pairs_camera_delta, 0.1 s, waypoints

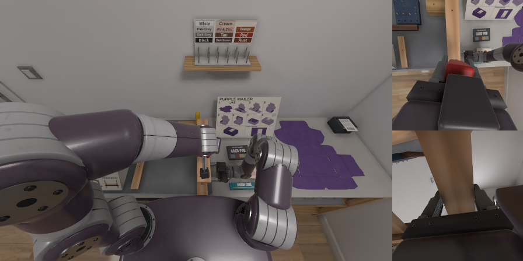R 39 223 811, -100 0 0, 0 80 -60, 70. L 37 54 570, 10 13 99, 98 16 -12, 46. Base. Head -1 53. Camera 922, 0 -60 -80

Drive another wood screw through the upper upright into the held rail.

R: position x=-1 y=+0 z=+0 rotation rx=-0.3 ry=+0.0 rz=+0.4 grip=-10 | L: position x=-1 y=+6 z=+5 rotation rx=-1.0 ry=-0.1 rz=-0.5 grip=-10 | base forward=+0 left=-1 turn_left=+0.0 | head pan=+0.5 tilt=-0.1
